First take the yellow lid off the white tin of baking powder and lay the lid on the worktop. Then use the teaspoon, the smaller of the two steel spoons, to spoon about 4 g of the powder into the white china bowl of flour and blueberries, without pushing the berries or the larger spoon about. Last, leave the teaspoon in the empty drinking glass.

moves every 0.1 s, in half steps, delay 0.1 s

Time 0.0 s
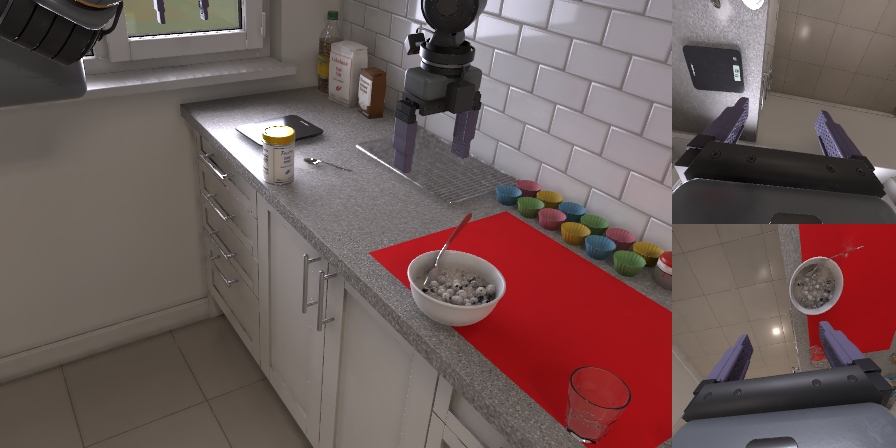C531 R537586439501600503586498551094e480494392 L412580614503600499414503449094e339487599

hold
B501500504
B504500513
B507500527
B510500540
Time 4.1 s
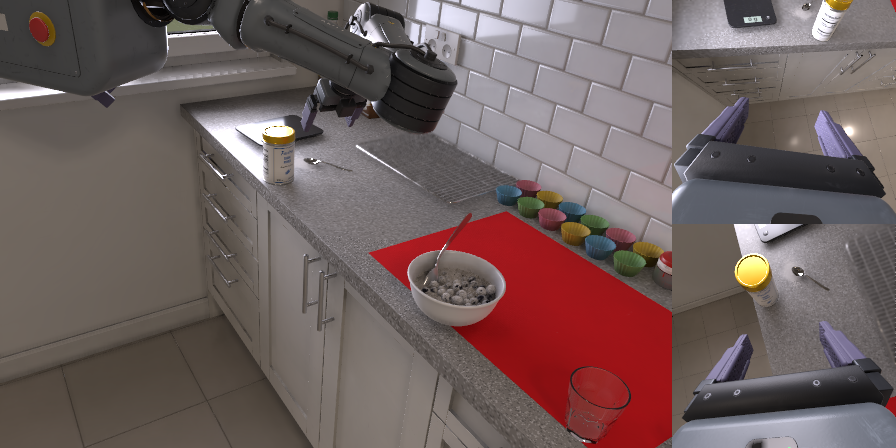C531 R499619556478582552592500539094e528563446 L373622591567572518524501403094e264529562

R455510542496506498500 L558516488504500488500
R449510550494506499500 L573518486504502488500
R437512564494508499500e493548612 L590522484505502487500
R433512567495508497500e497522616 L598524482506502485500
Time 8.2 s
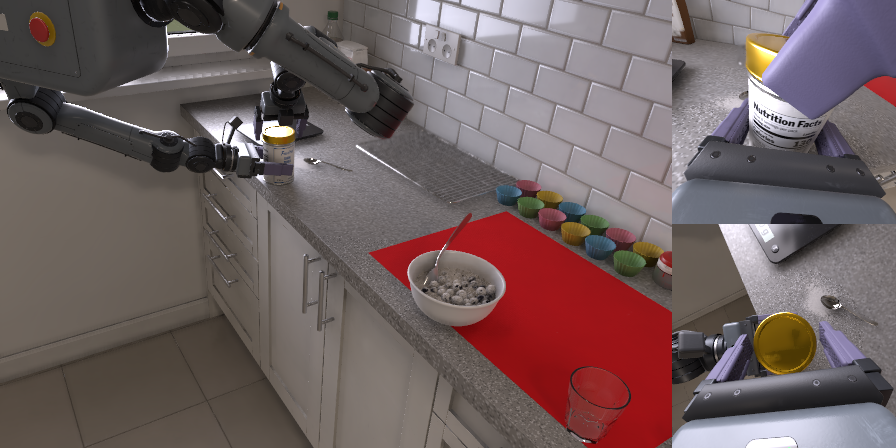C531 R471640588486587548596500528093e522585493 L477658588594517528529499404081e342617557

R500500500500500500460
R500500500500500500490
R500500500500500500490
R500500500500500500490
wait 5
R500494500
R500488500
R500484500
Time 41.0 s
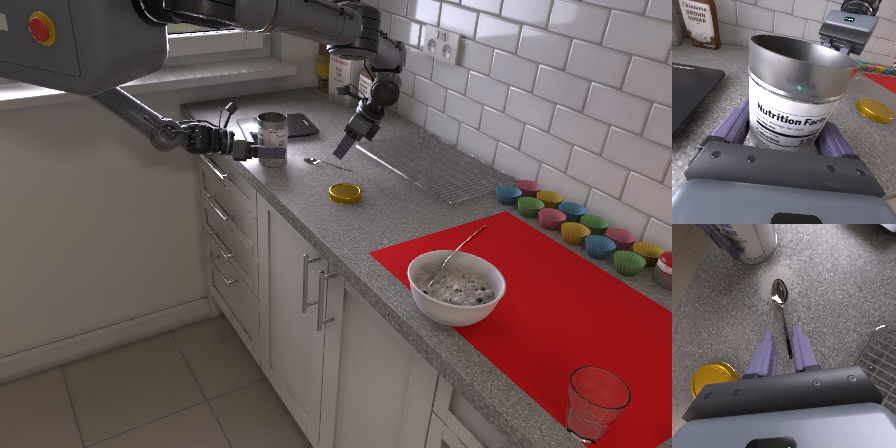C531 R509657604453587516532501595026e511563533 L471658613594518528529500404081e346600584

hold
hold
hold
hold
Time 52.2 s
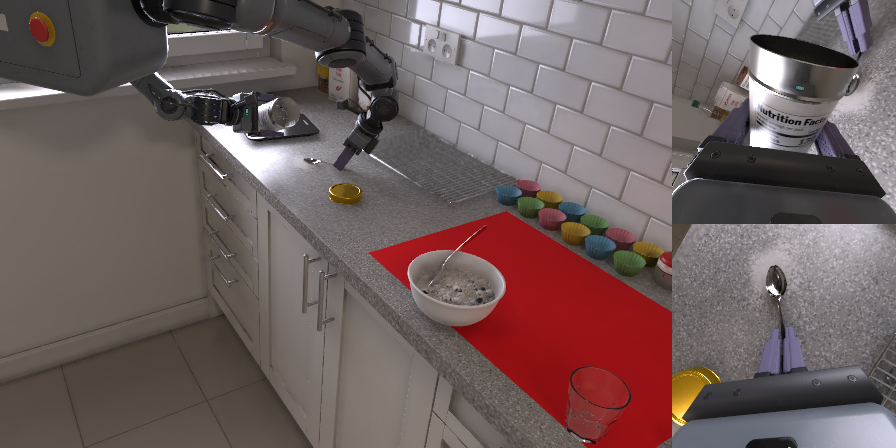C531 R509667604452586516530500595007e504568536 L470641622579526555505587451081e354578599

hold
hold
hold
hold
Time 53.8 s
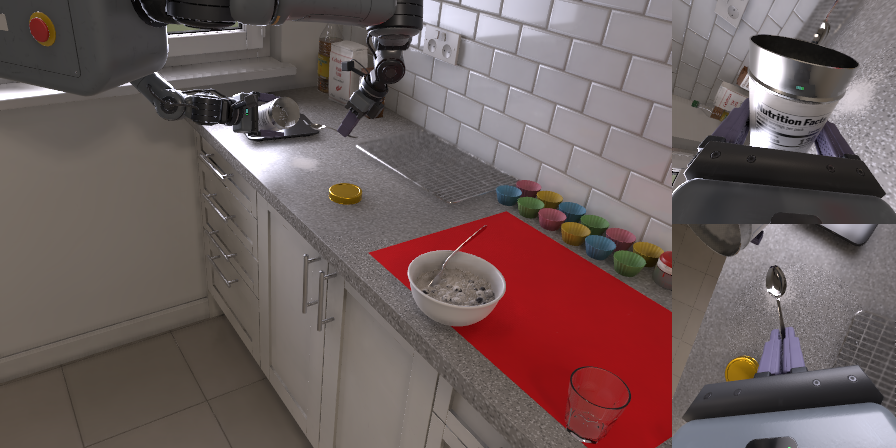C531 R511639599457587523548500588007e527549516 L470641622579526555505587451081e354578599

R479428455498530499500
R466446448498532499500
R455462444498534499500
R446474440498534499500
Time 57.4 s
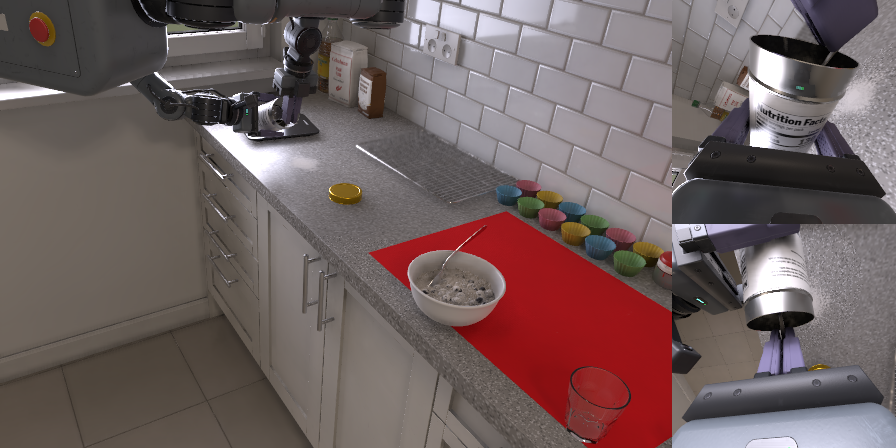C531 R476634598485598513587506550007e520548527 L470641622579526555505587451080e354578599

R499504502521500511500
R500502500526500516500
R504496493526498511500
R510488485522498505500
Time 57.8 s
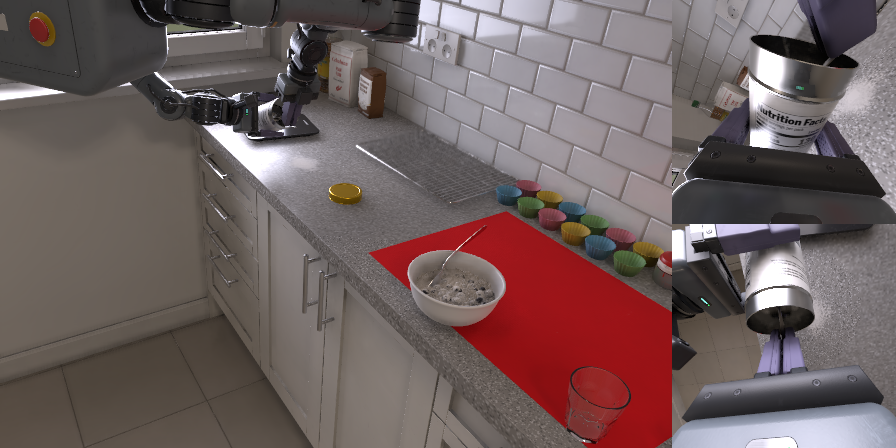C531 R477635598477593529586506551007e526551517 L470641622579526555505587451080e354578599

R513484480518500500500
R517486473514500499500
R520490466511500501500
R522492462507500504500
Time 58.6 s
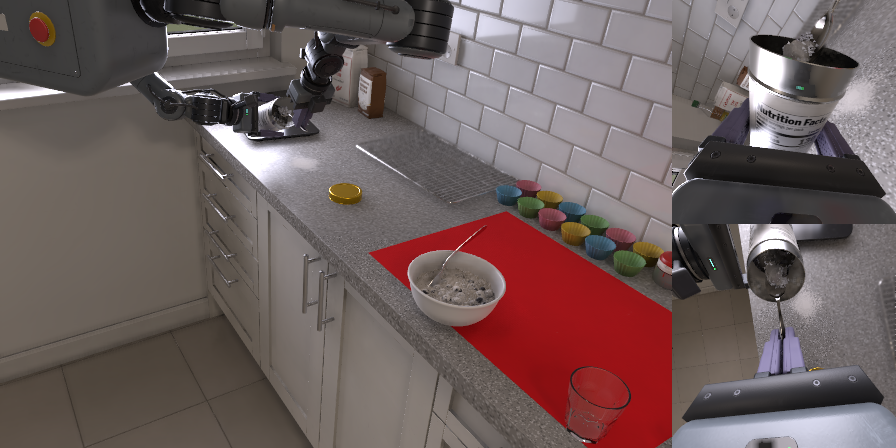C531 R484631586475586543586499551007e535551493 L470641622579526555505587451080e354578599

hold
R500500500
hold
hold
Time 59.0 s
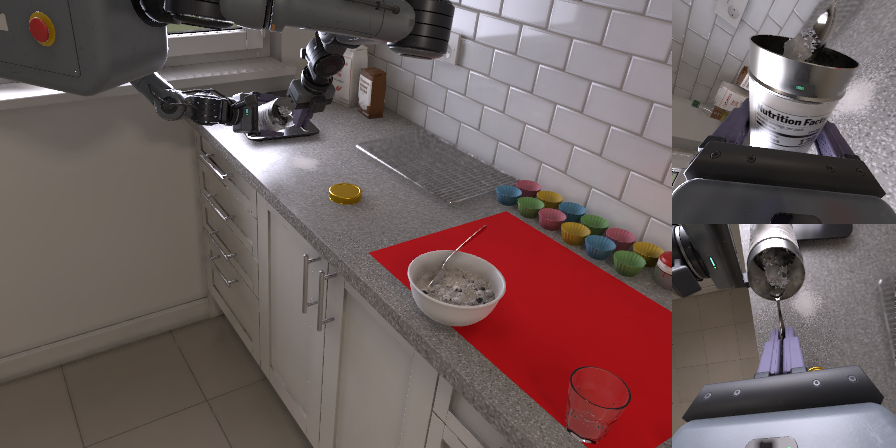C531 R484631586475587543586499551007e535551492 L470641622579526555505587451081e354578599

hold
hold
hold
hold
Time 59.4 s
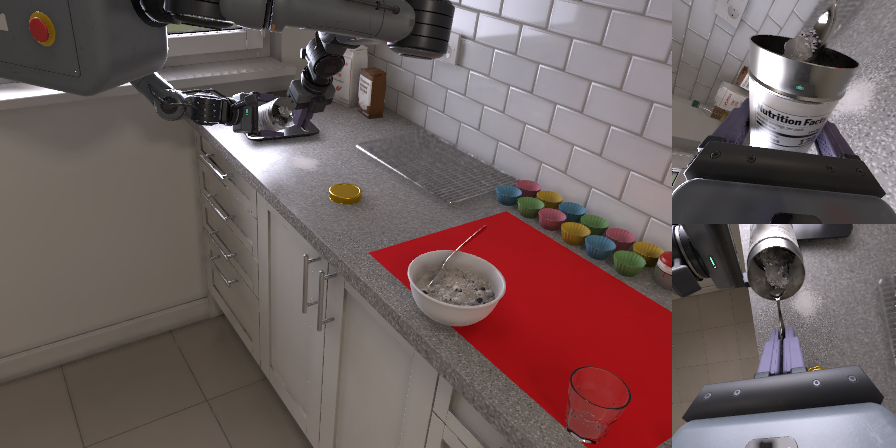C531 R484631586475587543586499551007e535551492 L470641622579526555505587451081e354578599

hold
hold
hold
hold
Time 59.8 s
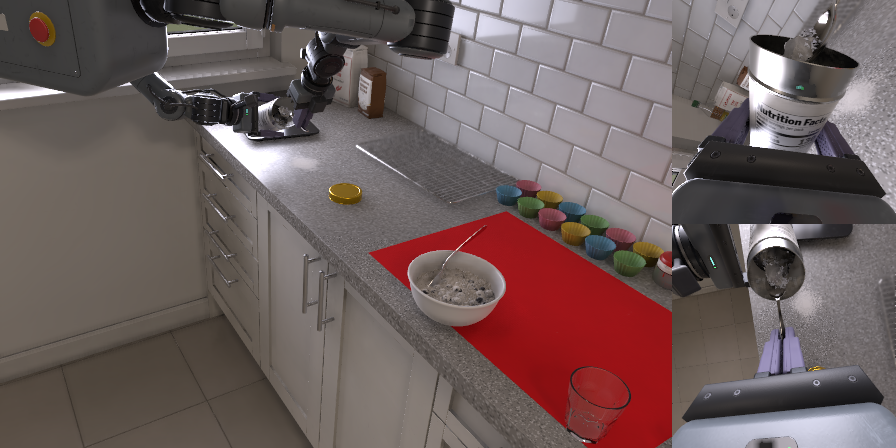C531 R484631586475587543586499551007e535551492 L470641622579526555505587451081e354578599

hold
hold
hold
hold
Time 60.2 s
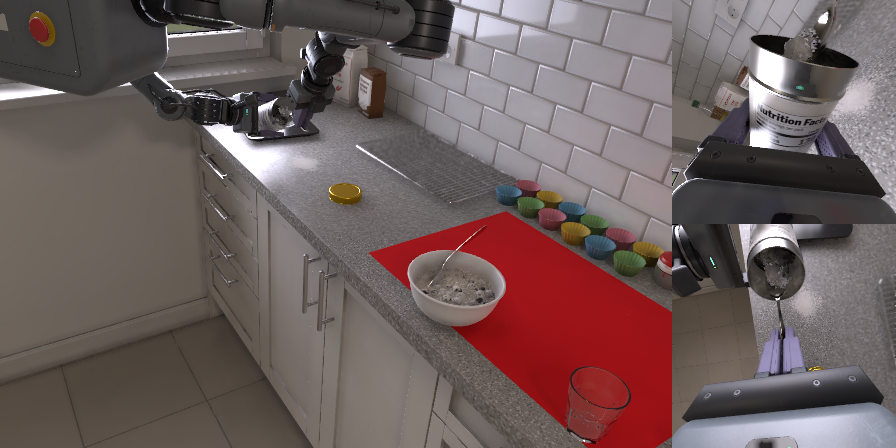C531 R484631586475587543586499551007e535551492 L470641622579526555505587451081e354578599

hold
hold
hold
hold
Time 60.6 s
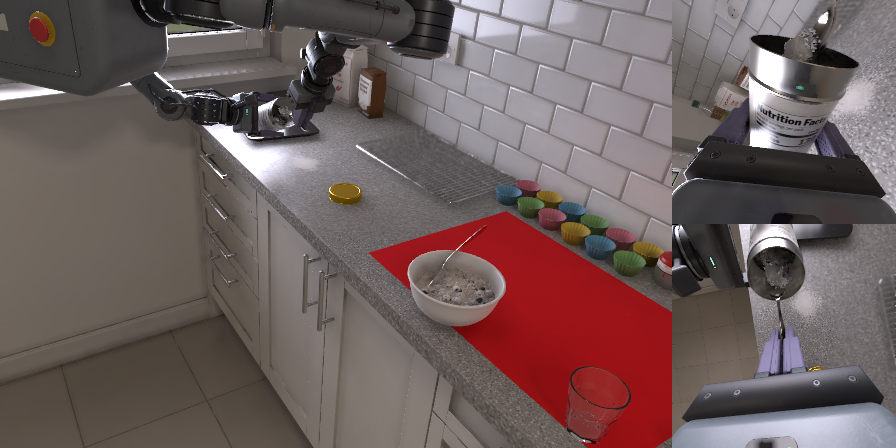C531 R484631586475587543586499551007e535551492 L470641622579526555505587451081e354578599

hold
hold
hold
hold
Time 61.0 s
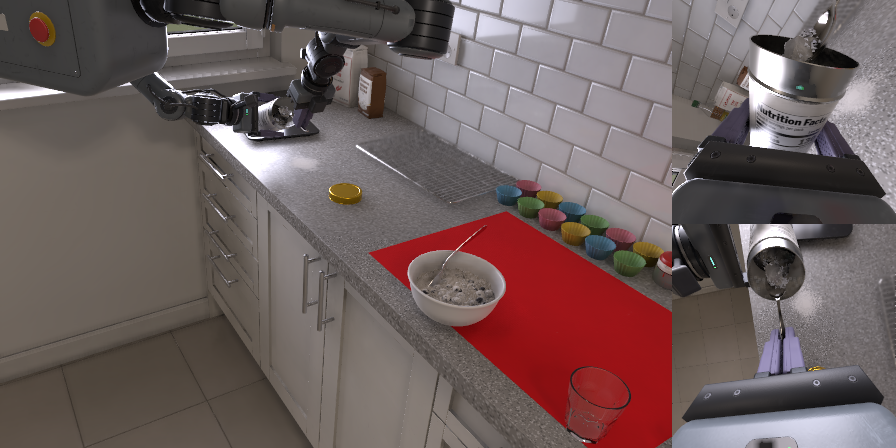C531 R484631586475587543586499551007e535551492 L470641622579526555505587451081e354578599

hold
hold
hold
hold
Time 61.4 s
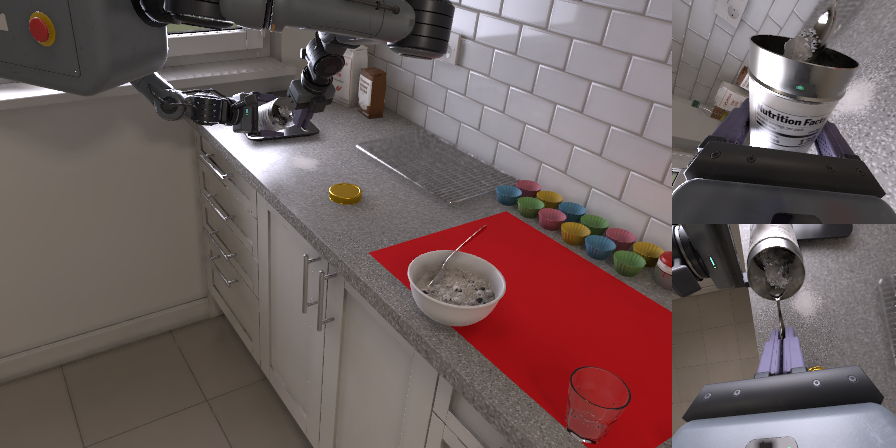C531 R484631586475587543586499551007e535551492 L470641622579526555505587451081e354578599

hold
hold
hold
hold
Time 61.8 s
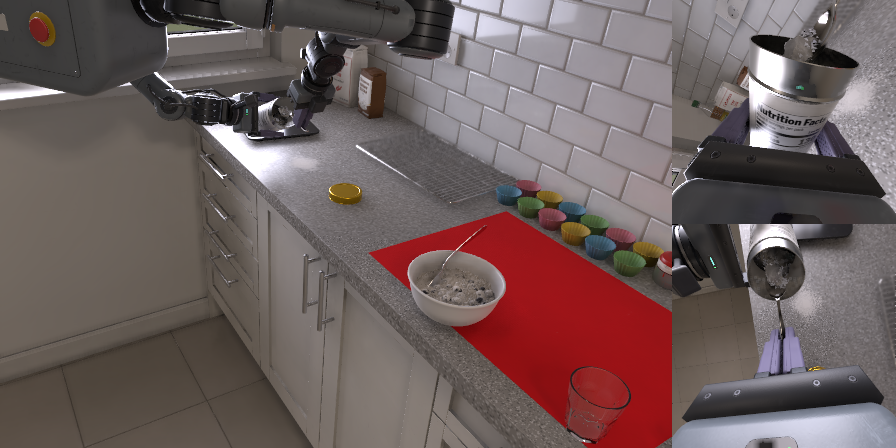C531 R484631586475587543586499551007e535551492 L470641622579526555505587451081e354578599

hold
hold
hold
hold
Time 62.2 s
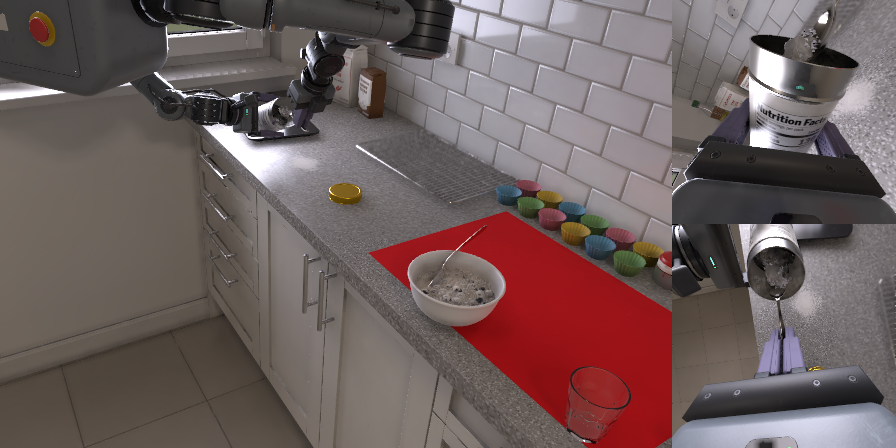C531 R484631586475587543586499551007e535551492 L470641622579526555505587451081e354578599

hold
hold
hold
hold
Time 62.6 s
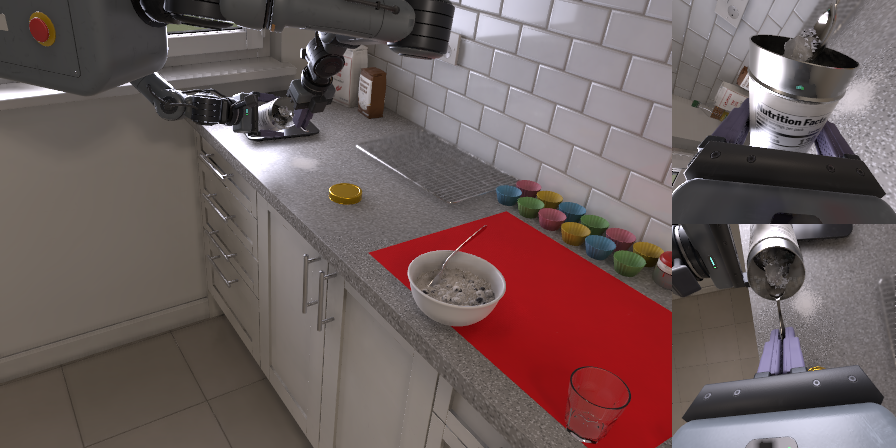C531 R484631586475587543586499551007e535551492 L470641622579526555505587451081e354578599

hold
hold
hold
hold
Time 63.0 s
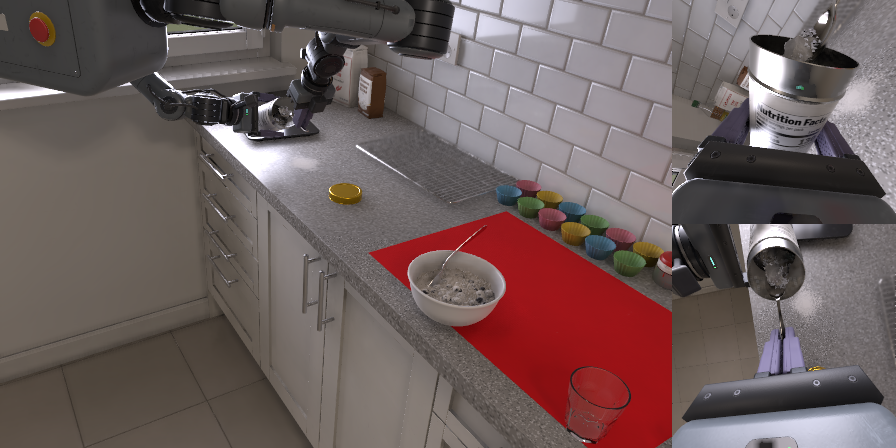C531 R484631586475587543586499551007e535551492 L470641622579526555505587451081e354578599

hold
hold
hold
hold
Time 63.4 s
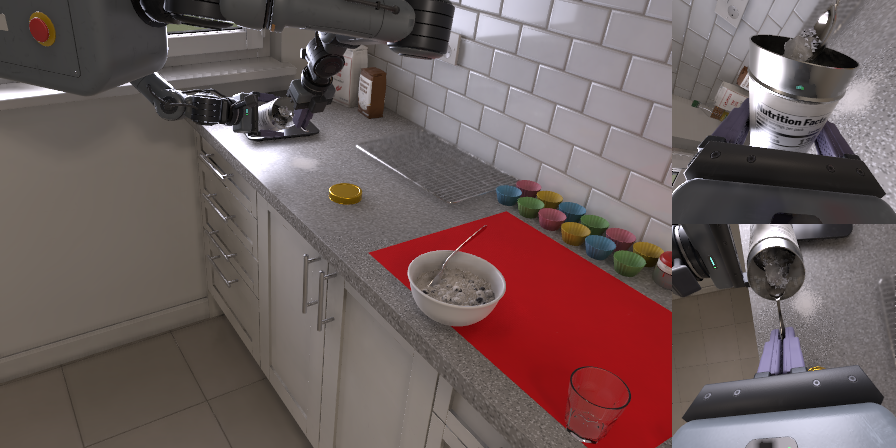C531 R484631586475587543586499551007e535551492 L470641622579526555505587451081e354578599

hold
hold
hold
hold
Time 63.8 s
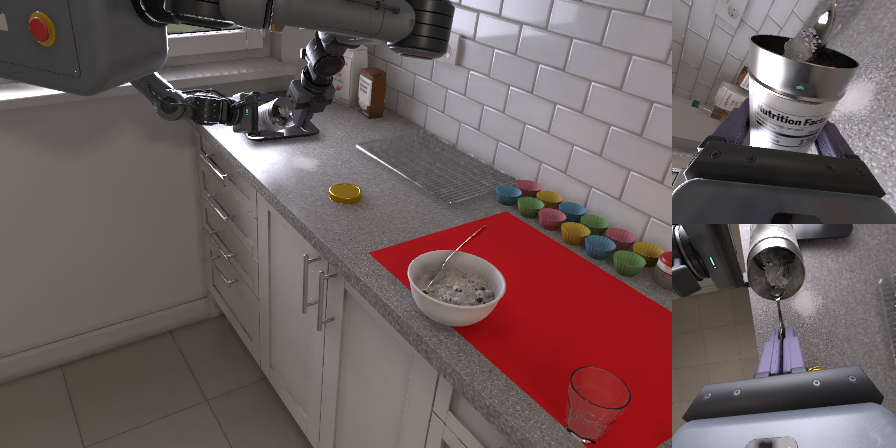C531 R484631586475587543586499551007e535551492 L470641622579526555505587451081e354578599

hold
hold
hold
hold
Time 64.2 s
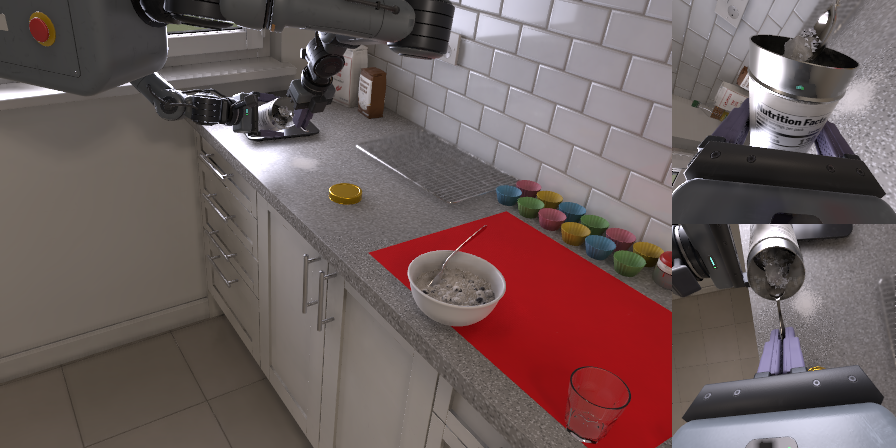C531 R484631586475587543586499551007e535551492 L470641622579526555505587451081e354578599

hold
hold
hold
hold
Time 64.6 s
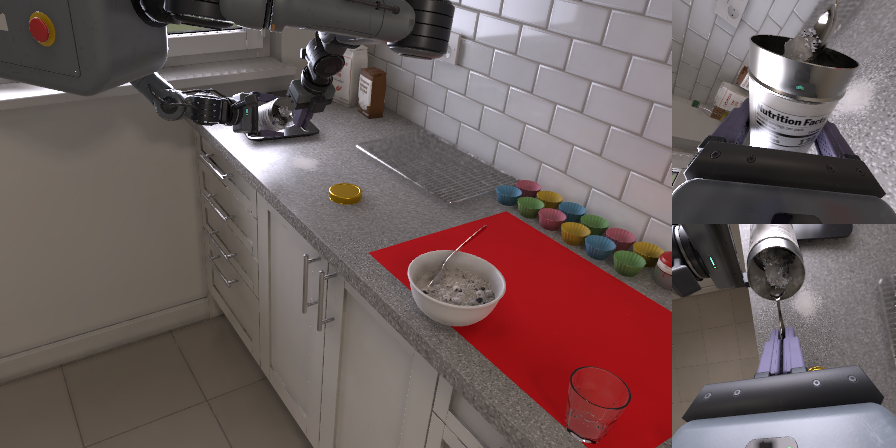C531 R484631586475587543586499551007e535551492 L470641622579526555505587451081e354578599

hold
hold
hold
hold
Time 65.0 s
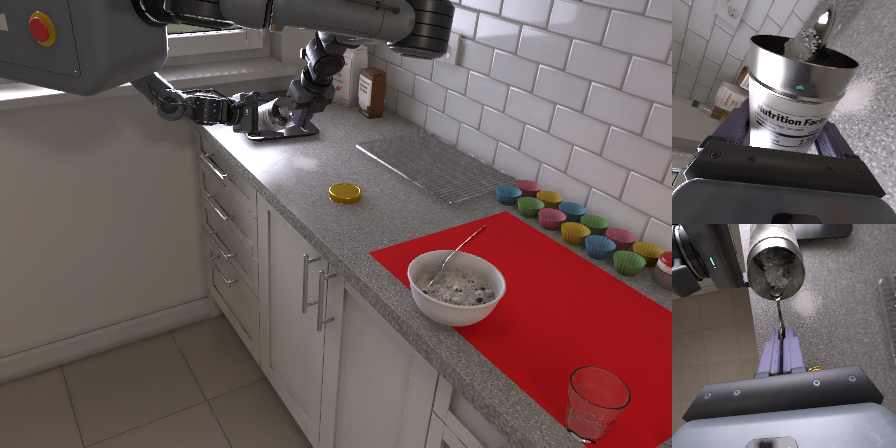C531 R484631586475587543586499551007e535551492 L470641622579526555505587451081e354578599

hold
hold
hold
hold
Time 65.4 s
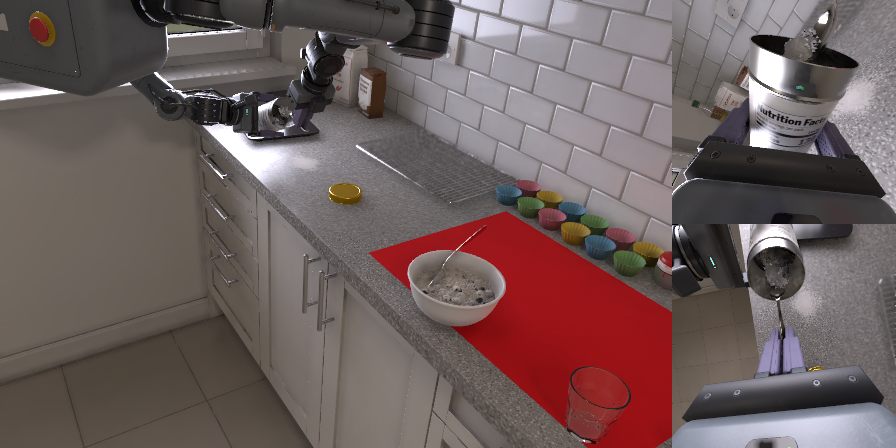C531 R484631586475587543586499551007e535551492 L470641622579526555505587451081e354578599

hold
hold
hold
hold
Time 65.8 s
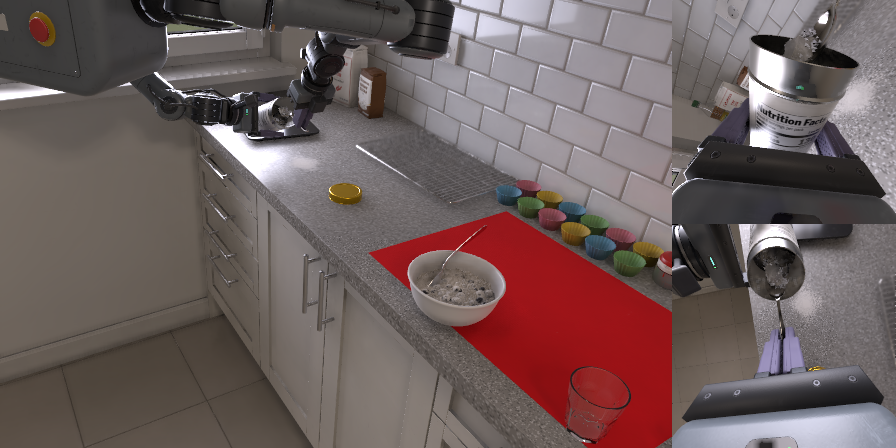C531 R484631586475587543586499551007e535551492 L470641622579526555505587451081e354578599

hold
hold
hold
hold
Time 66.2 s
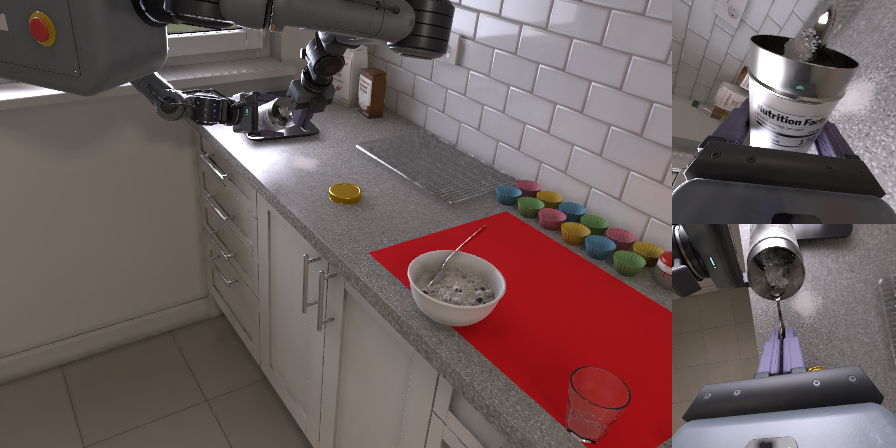C531 R484631586475587543586499551007e535551492 L470641622579526555505587451081e354578599

hold
hold
hold
hold
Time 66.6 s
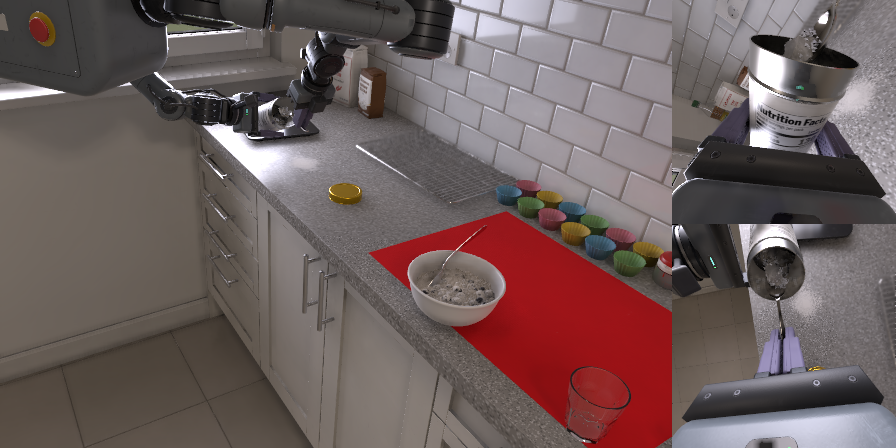C531 R484631586475587543586499551007e535551492 L470641622579526555505587451081e354578599

hold
hold
hold
hold
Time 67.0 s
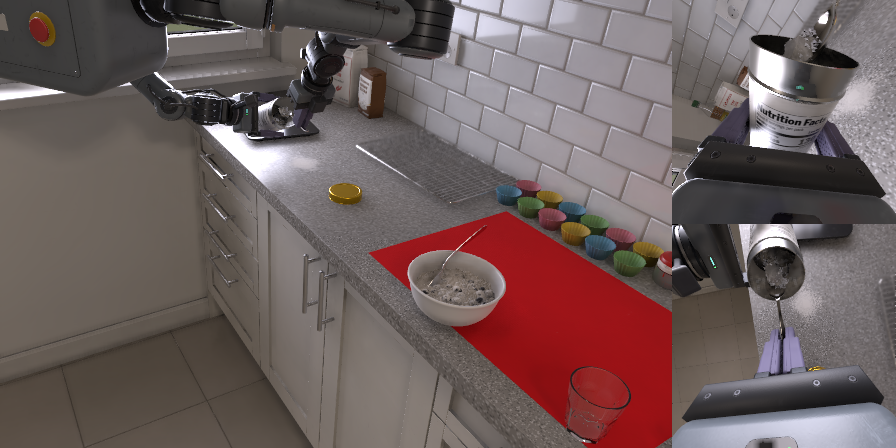C531 R484631586475587543586499551007e535551492 L470641622579526555505587451081e354578599

hold
hold
hold
hold
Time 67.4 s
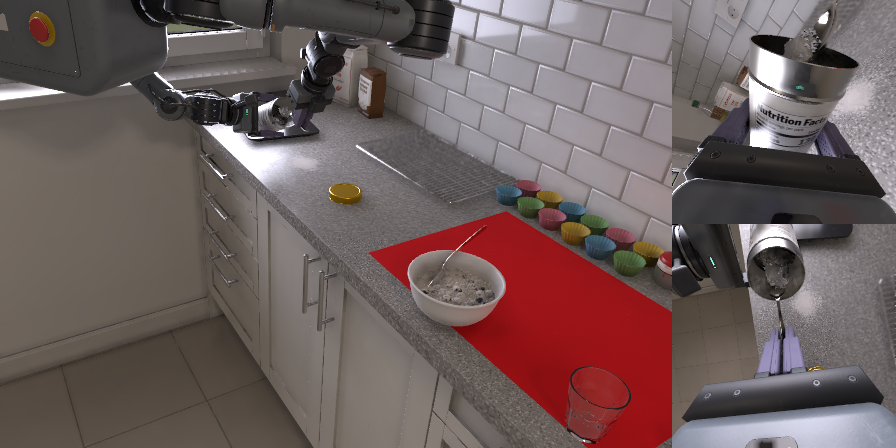C531 R484631586475587543586499551007e535551492 L470641622579526555505587451081e354578599

hold
hold
hold
hold
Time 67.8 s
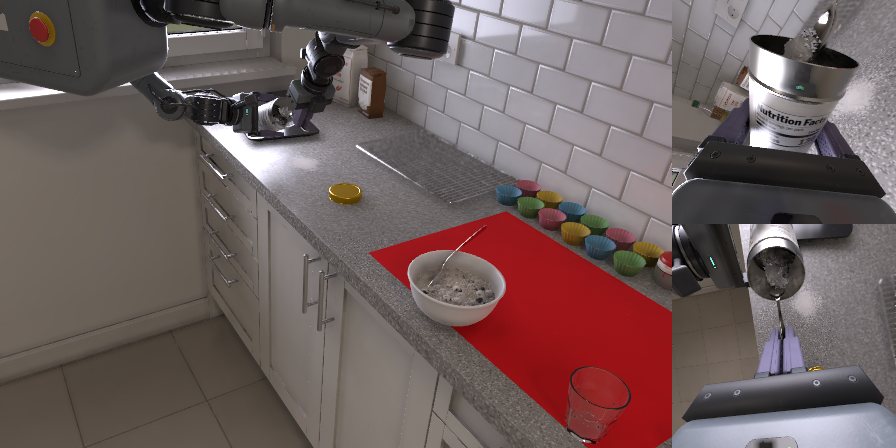C531 R484631586475587543586499551007e535551492 L470641622579526555505587451081e354578599

hold
hold
hold
hold
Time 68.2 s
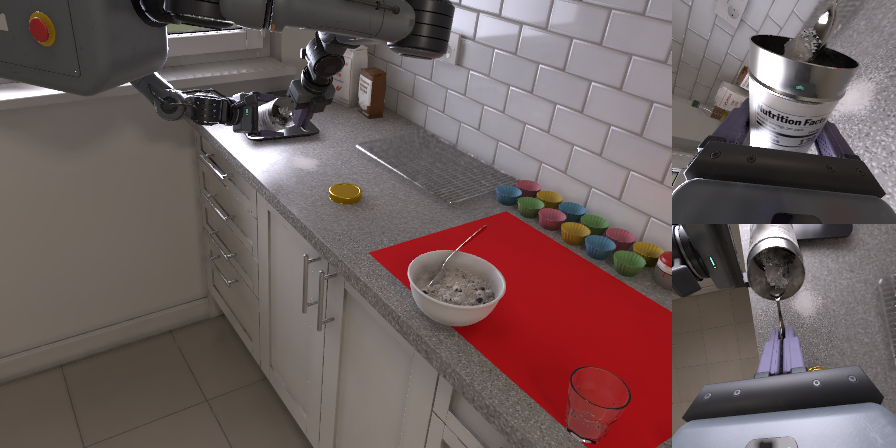C531 R484631586475587543586499551007e535551492 L470641622579526555505587451081e354578599

hold
hold
hold
hold
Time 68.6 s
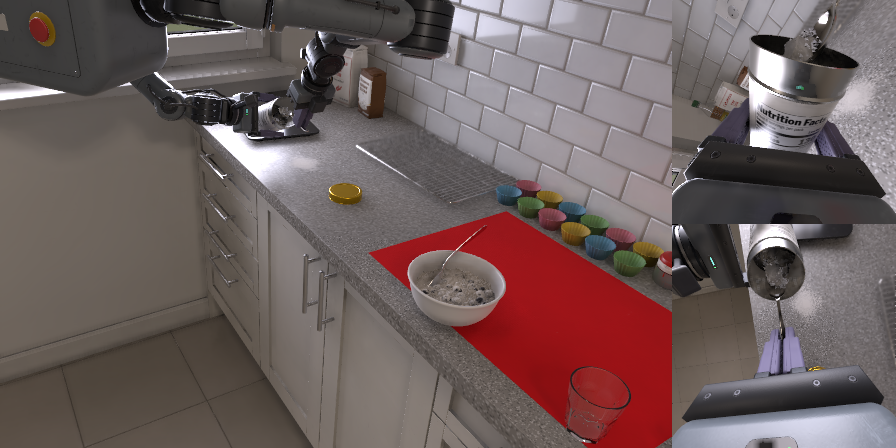C531 R484631586475587543586499551007e535551492 L470641622579526555505587451081e354578599

hold
hold
hold
hold
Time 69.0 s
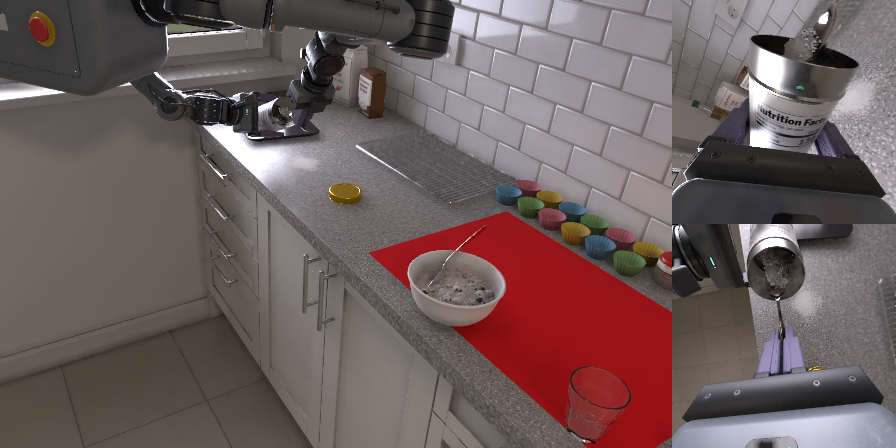C531 R484631586475587543586499551007e535551492 L470641622579526555505587451081e354578599

hold
hold
hold
hold
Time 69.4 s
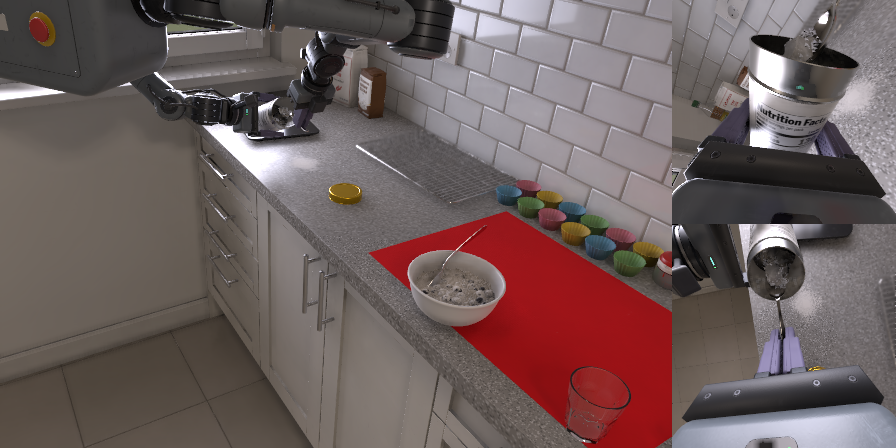C531 R484631586475587543586499551007e535551492 L470641622579526555505587451081e354578599

R506494492504498502500
R512488481507498504500
R518482474508502506500
R522478471508504506500
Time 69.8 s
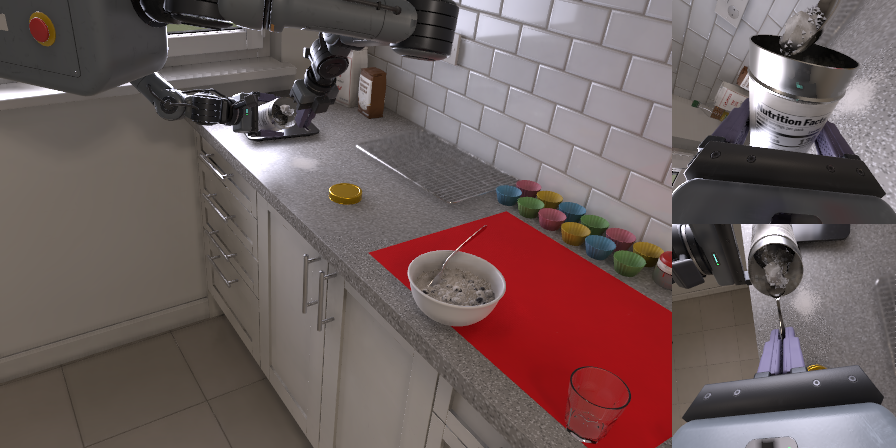C531 R486629583473585546585499552007e536551488 L470641622579526555505587451081e354578599

R525484475507510504500 L501500494493500496500
R527494483505518503500 L503502486486500493500
R529500493504524502500 L504504480481500490500
R529502497503526499500 L506506476476502485500
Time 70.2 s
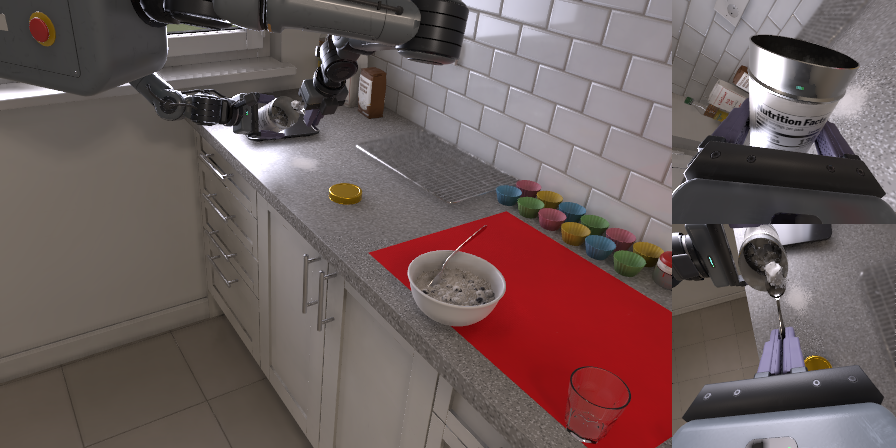C531 R492626578476582553590500543007e537549477 L470641620580527553508583445081e353578599

R529504497501528498500 L508506472473502483500
R529504497500528500500 L507506470470502484500
R529502497502528501500 L508506468468502483500
R529504497503528499500 L507504470471500482500
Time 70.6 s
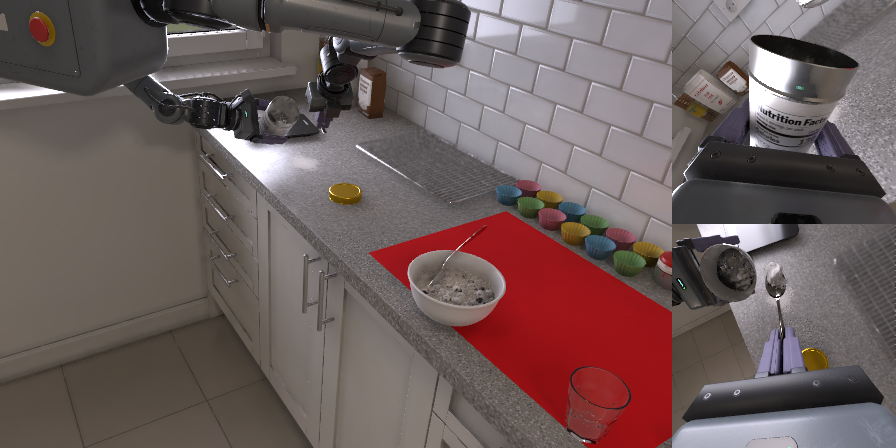C531 R498627578488581557597499522007e537549473 L472643613584528546517567428080e351582597

R529504497501528498500 L507504470471500482500
R529504497500528500500 L507504470471502482500
R530504498502528501500 L508504472471502482500
R530504495503528499500e501494498 L507506470470502484500
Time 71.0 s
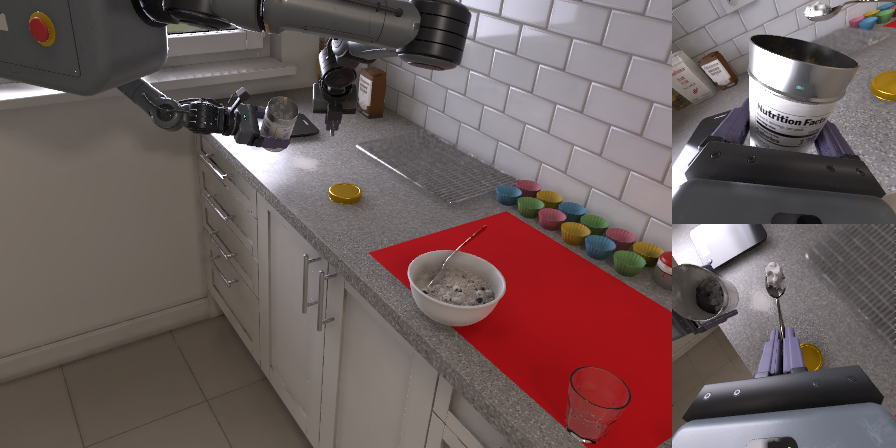C531 R504628577500581559600499501007e537549471 L474644606588526539524546415080e349586595

R531504494501528498500 L509508466470502484500
R530502495501528498500 L508512463471502482500
R528504494500528500500 L509524457469502481500
R528504494502528501500 L510536451470500484500
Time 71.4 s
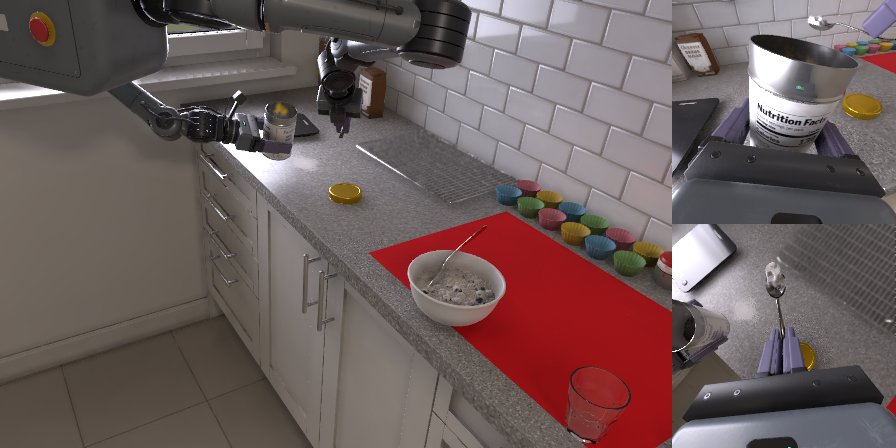C531 R511629576514580559598499479007e537549471 L476647599592522532528521406080e349591591

R530504495503528499500 L511538454475500487500
R528504494501528498500 L510534460481500488500
R528504494500526500500 L506524476489500492500
R528504494500526500500 L503518486493500496500
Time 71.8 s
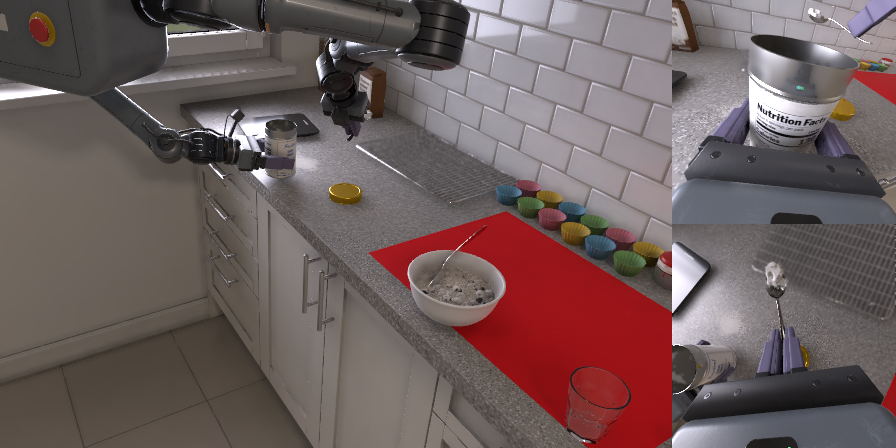C531 R517630575526579555591499459007e537550473 L478655589594518529529502404080e351600583

R528504494500528500500 L500514496
R528504494501528498500 L500512500
R528504494501528498500 L500508500
R528504494500526500500 L501502498500502500514
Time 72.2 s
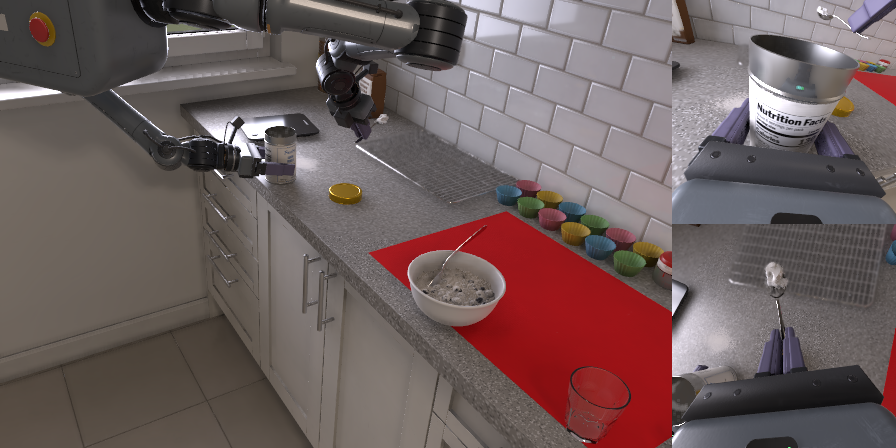C531 R524631573537579549581499441007e537551476 L478658588594517528529500404080e353602580

R523502494502522501500
R519502494501518498500
R514502496501514498500
R508502497500510500500 L499502502
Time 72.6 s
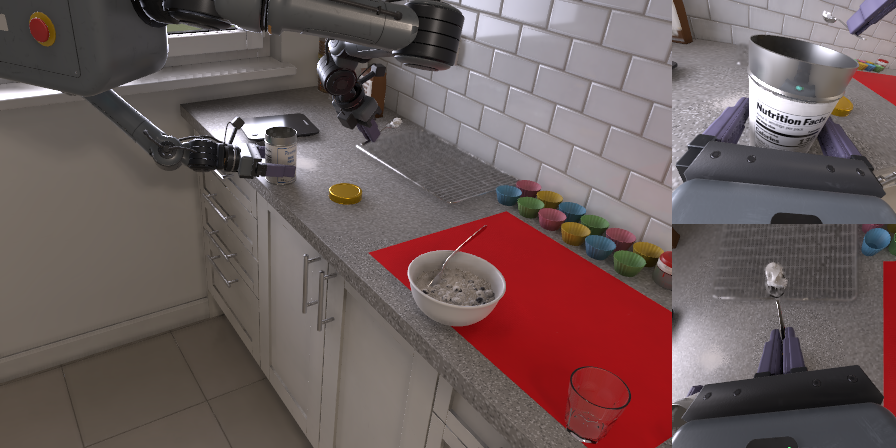C531 R528631572545578543570500429007e537552480 L478658588595517527528500404094e353602580

hold
R502500501
hold
R500498500
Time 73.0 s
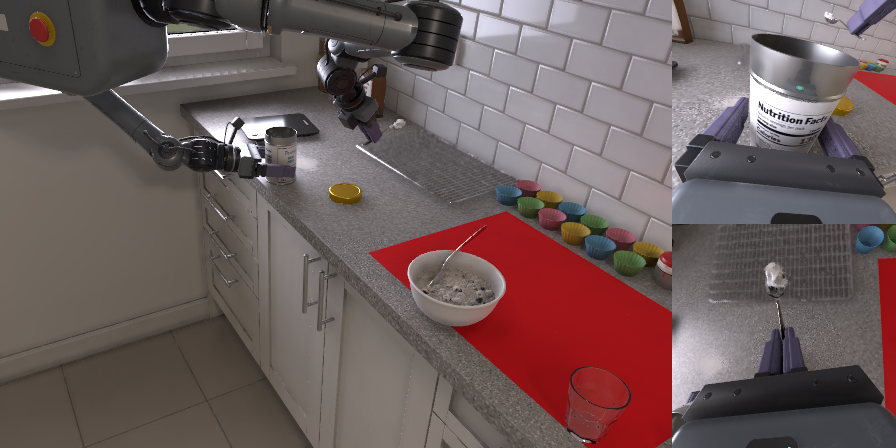C531 R529632572546579542568500427007e536553482 L478659588595517527528500404094e353602580

hold
hold
hold
hold
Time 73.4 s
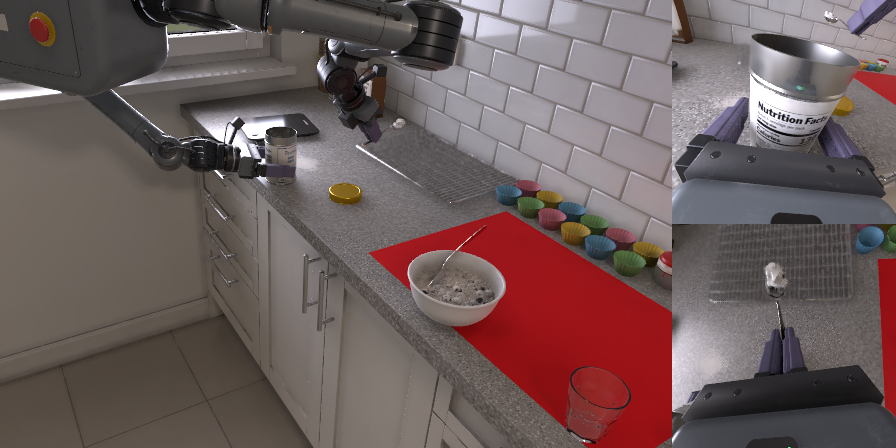C531 R529632572546579542568500427007e537553481 L478659588595517527528500404094e353602580

L482496495
L461490488
L439486483
L425480479500498500500e437486521
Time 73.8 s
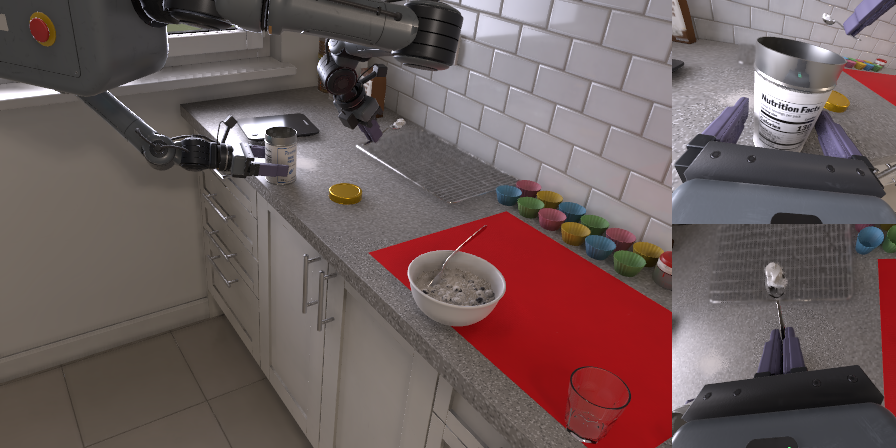C531 R529632572546579542568500427007e537553481 L470657586594518528528500404094e345601582

L418476479498496504500
L418470484495496509500
L432466496491492518500
L450464505488488523500
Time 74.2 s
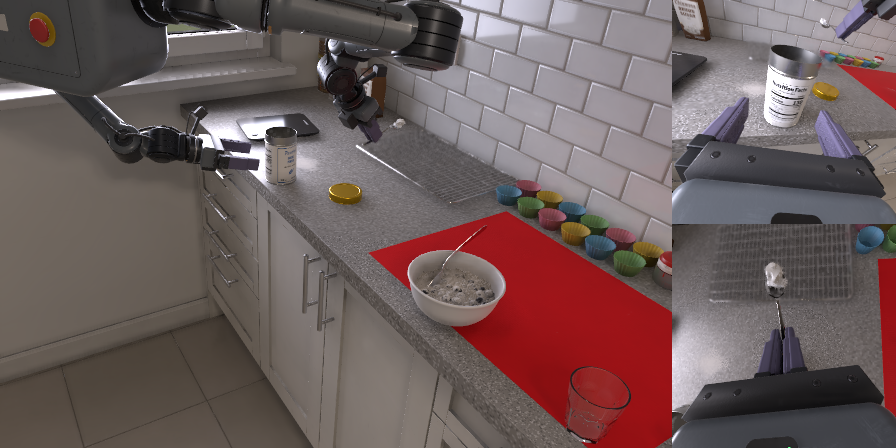C531 R529632572546579542568500427007e537553481 L454651582592524530531499405094e333597586

L463462510488486527500
L465462511487484529500
L462462512485484528500
L462462512485486528500
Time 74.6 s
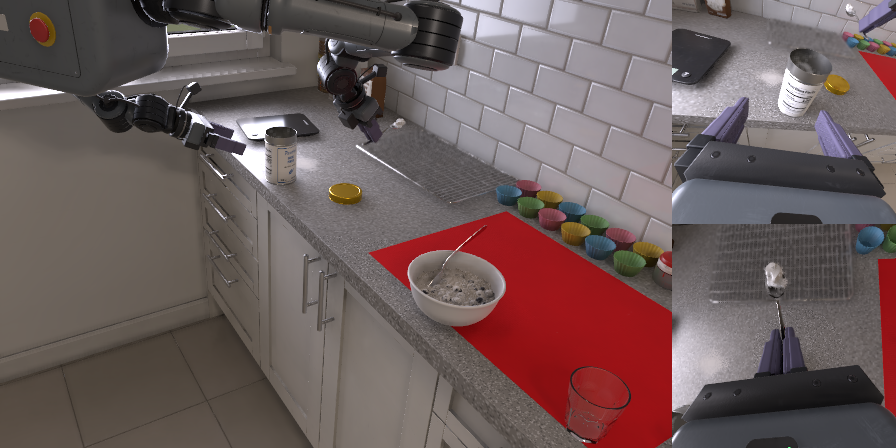C531 R529632572546579542568500427007e537553481 L445643584581546536543497410094e323589591

L463464510488486527500
L467466507489486526500
L472472506489488521500
L477476506491490518500
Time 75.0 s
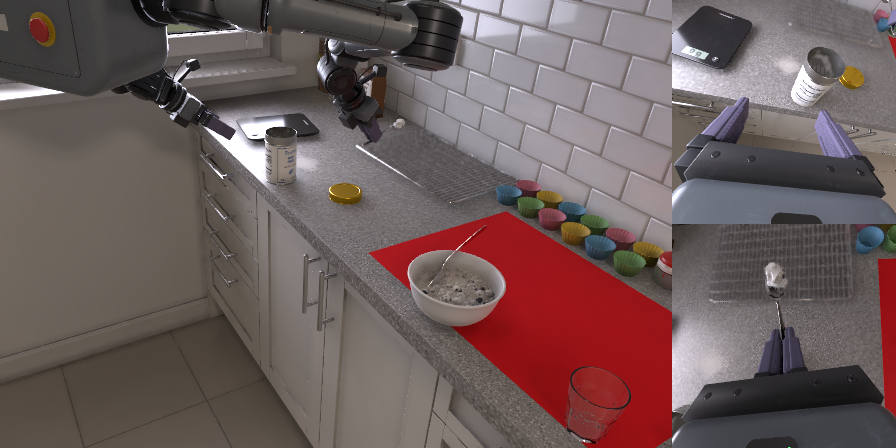C531 R529632572546579542568500427007e537553481 L437635586567564539552498415094e318581595

L479480505491492518500
L482484504492494516500
L483488507495494513500
L488494505
